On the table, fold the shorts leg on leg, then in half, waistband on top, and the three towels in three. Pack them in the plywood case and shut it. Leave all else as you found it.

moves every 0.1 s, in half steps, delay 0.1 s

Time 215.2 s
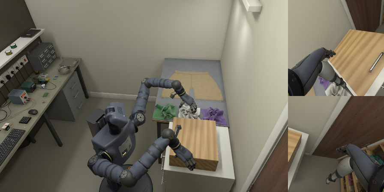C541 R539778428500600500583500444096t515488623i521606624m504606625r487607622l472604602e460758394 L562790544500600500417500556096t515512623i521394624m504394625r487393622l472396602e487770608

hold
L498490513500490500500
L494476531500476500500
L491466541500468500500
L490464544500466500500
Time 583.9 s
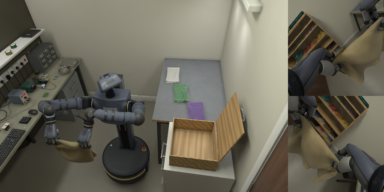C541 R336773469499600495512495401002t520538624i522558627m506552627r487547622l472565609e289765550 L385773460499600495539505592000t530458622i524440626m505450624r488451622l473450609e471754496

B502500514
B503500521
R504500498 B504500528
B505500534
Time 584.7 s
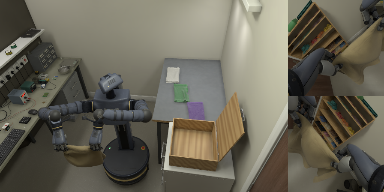C541 R356773456500600495527495404002t520538624i522558627m506552627r487547622l472565609e297765528 L406773454500600495525505597000t530458623i524440626m505450624r488451622l473450609e485754503

B509501562
R502498499 B510501567
L503500501 B511501571
B511501575
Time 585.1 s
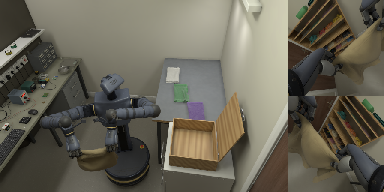C541 R382773444501600495544495410002t521538624i521558627m506552627r487547622l472565609e311765504 L431773451501600495507505600000t530458623i524440626m505450624r488451622l473450609e500754513

B511501579
Lr500501500 B511501581
L502498504500498500500i495525489 B512501583
B512501584
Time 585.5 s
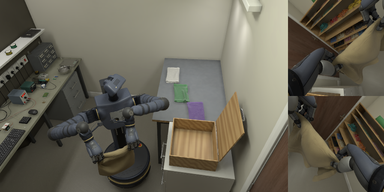C541 R417773436502600495564495423002t521538624i521558627m506552627r487547622l472565609e334765478 L463773454502600495484505599000t529459623i524440627m505450625r488452622l473450609e516754531

R501500502m499485492 B512501586
B512501586
B513501586
B513501585
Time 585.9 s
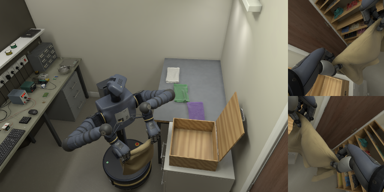C541 R462773437503600496583495444001t522538624i521558627m506551627r487547622l472565609e374765452 L500773468503600496456505590000t527458623i522439627m505450625r488452622l473450609e531754559

B512501585
B511501583
B511501580
B511501577
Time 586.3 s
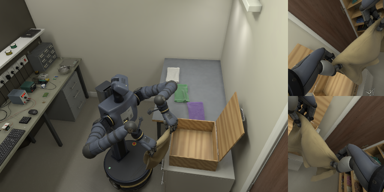C541 R495773447504600497593495464001t522538624i521558627m506551627r487547622l472565609e401765444 L526773486504600497437505578000t527458623i522439627m505449625r488452622l473450609e535754578

B511501573
B510501569
B509501565
B509501561
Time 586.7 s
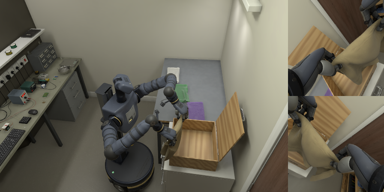C541 R528773466504600498599495488001t523538624i521558627m506551627r487547622l472565609e442765440 L549773511505600498420505560000t527458623i522439627m505449625r488452622l473450609e534754606

L497496499 B508501555
R497498499 B507501549
B506501543
B506501538
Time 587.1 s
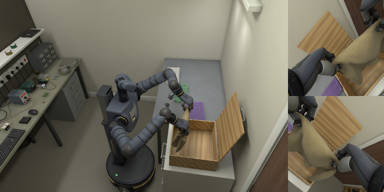C541 R547773483505600498600495504001t523538624i521558627m506551627r487547622l472565609e465765443 L560773531505600499412505546000t527458623i522439627m505449625r488452622l473450609e531754620

R497498499 B505501531
B503500525
L497500499 B502500518
R496498497 B502500512
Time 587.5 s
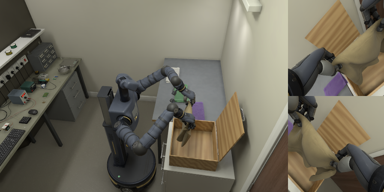C541 R555773493505600499599495512001t523539624i521558627m506551627r487547622l472565609e474765445 L565773541505600499408505539000t526458623i522439627m505449625r488452622l473450609e529754627

R496498497 L496498497
L499498498500500500500
hold
hold
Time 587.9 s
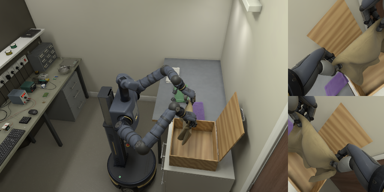C541 R557773495505600499599495514001t523539624i521558627m506551627r487547622l472565609e477765446 L565773544505600499407505537000t526458623i522439627m505449625r488452622l473450609e528754629

hold
hold
hold
hold
